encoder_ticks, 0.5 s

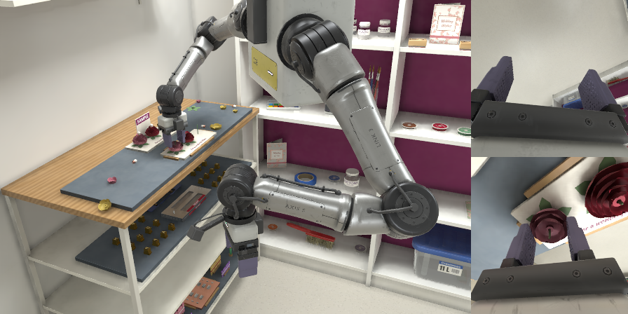R joints 20 76 -62 120 54 -64 -67, 303 -394 66, 0 0 -100, -90 -43 0, 46. L joints -22 44 1 133 42 -101 28, 266 363 112, 0 0 -100, 0 -100 0, 94. Torso joints 549. Base. Camera 462 1119 742, -22 -87 -45, -96 27 -4
2279,2908,1341,3411,2667,1321,1286,46,1802,2551,2063,3556,2526,899,2365,94,549,0,0,2048

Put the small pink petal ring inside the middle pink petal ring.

2301,2909,1355,3431,2690,1287,1282,39,1802,2552,2064,3555,2526,899,2365,94,549,0,0,2048
